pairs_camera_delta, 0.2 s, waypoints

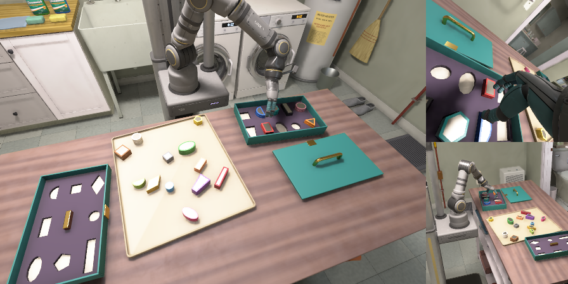R 221 -127 824, 2 65 76, -25 74 -63, 50, tips 12 8 104, 20 70 105, 5 71 105. Base. Camera 1478, 2 -65 -76

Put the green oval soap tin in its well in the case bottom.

position x=-44 y=+36 z=-39 rotation rx=-0.3 ry=-3.2 rz=-7.5 grip=+1 thumb thumb_x=+1 thumb_y=+0 thumb_z=+0 index index_x=+0 index_y=+0 index_z=+0 middle middle_x=+0 middle_y=+0 middle_z=+0 | base forward=+0 left=+0 turn_left=+0.0
